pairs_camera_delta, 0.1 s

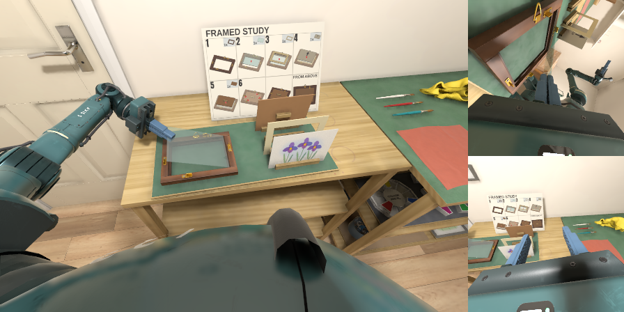R 372 -101 259, -6 -54 84, 97 -23 -8, 64. L -185 -58 590, 84 54 1, 40 -60 -69, 1. Base. Head 13 51. Camera 517, 0 -63 -78

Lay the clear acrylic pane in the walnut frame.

R: position x=+0 y=+0 z=+0 grip=-34 | L: position x=+0 y=+2 z=+5 rotation rx=-1.0 ry=+0.4 rz=-0.3 grip=-1 | base forward=+0 left=+0 turn_left=+0.0
